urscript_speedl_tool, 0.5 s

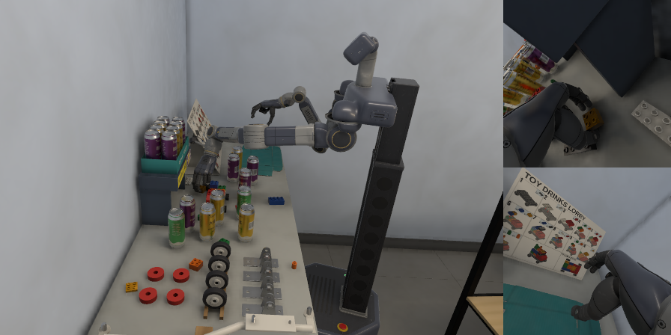R 80 532 1757, -35 93 11, -89 -37 26, 73, tips 15 2 124, 24 91 125, 7 91 126, -10 41 66, -22 39 59. L -174 724 1352, 0 100 0, 34 0 94, 44, tips 15 -17 124, 23 -76 126, 6 -77 125, -10 -40 66, -21 -39 60. Base. Camera 1568, 3 42 91, 100 -6 0

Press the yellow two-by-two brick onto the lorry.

speedl(in_tool([0.000, 0.000, 0.000, 0.00, 0.00, 0.00]), a=5) # right
rq_move(60) # right
set_thumb([0.000, 0.000, 0.000]) # right
set_index([0.000, 0.000, 0.000]) # right
set_middle([0.000, 0.000, 0.000]) # right
set_ring([0.000, 0.000, 0.000]) # right
set_little([0.000, 0.000, 0.000]) # right
speedl(in_tool([0.000, 0.001, 0.007, 0.00, 0.00, 0.00]), a=5) # left
rq_move(165) # left
set_thumb([0.000, -0.010, 0.000]) # left
set_index([0.000, 0.013, -0.001]) # left
set_middle([0.000, 0.010, -0.001]) # left
set_ring([0.000, 0.000, 0.000]) # left
set_little([0.000, 0.000, 0.000]) # left
set_base([0.000, 0.000, 0.000])
